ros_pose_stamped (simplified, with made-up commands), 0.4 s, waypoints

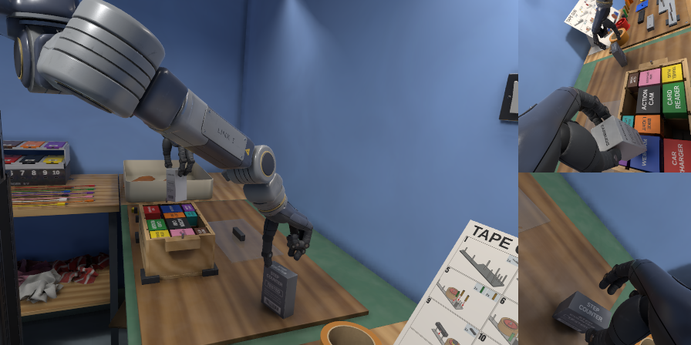R 493 -308 136, 0 0 -100, 95 30 0, 58, tips 15 10 124, 24 83 126, 6 83 126, -10 40 66, -22 39 59. L 339 95 230, 3 -9 -100, -55 83 -9, 35, tips 16 -20 124, 24 -70 126, 6 -70 125, -10 -43 56, -22 -42 51. Base. Camera 172 -905 462, 38 90 -22, 92 -38 8
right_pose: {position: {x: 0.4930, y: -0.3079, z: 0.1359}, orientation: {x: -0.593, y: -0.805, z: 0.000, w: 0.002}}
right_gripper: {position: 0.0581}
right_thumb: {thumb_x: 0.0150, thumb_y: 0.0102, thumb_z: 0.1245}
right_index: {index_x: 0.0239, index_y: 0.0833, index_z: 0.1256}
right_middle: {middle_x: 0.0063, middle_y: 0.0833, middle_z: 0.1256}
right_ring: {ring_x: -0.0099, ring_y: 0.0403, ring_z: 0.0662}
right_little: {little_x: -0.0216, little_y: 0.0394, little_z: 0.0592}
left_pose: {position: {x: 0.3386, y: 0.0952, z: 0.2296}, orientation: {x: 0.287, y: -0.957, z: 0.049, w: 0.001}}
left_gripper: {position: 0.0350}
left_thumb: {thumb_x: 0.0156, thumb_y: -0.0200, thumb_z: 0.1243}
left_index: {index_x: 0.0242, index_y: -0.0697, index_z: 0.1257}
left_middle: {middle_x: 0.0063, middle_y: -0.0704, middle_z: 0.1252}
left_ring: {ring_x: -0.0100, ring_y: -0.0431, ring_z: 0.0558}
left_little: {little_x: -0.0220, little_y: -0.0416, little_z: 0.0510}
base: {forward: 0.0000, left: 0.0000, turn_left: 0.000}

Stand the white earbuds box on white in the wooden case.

right_pose: {position: {x: 0.4919, y: -0.3080, z: 0.1363}, orientation: {x: -0.593, y: -0.806, z: 0.000, w: 0.002}}
right_thumb: {thumb_x: 0.0145, thumb_y: 0.0101, thumb_z: 0.1245}
right_index: {index_x: 0.0238, index_y: 0.0835, index_z: 0.1256}
right_middle: {middle_x: 0.0062, middle_y: 0.0835, middle_z: 0.1257}
right_ring: {ring_x: -0.0100, ring_y: 0.0403, ring_z: 0.0656}
right_little: {little_x: -0.0217, little_y: 0.0395, little_z: 0.0596}
left_pose: {position: {x: 0.2860, y: 0.0561, z: 0.2276}, orientation: {x: 0.055, y: -0.997, z: 0.055, w: 0.017}}
left_gripper: {position: 0.0205}
left_thumb: {thumb_x: 0.0161, thumb_y: -0.0323, thumb_z: 0.1217}
left_index: {index_x: 0.0236, index_y: -0.0626, index_z: 0.1246}
left_middle: {middle_x: 0.0060, middle_y: -0.0658, middle_z: 0.1232}
left_ring: {ring_x: -0.0102, ring_y: -0.0434, ring_z: 0.0557}
left_little: {little_x: -0.0212, little_y: -0.0406, little_z: 0.0519}
base: {forward: -0.0002, left: 0.0001, turn_left: 0.000}
